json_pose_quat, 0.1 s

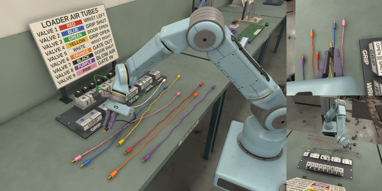R 573 299 949, 4 68 -73, 100 -6 0, 11. Base. Camera 160 735 1472, 42 -71 -57, -87 -49 -3
{"arm": {"position": [0.573, 0.299, 0.949], "rotation": [0.252, -0.678, -0.637, -0.268], "gripper": 0.011}, "base": [0.000, 0.000, 0.000]}

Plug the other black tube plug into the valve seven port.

{"arm": {"position": [0.583, 0.280, 0.982], "rotation": [0.228, -0.659, -0.684, -0.215], "gripper": 0.000}}
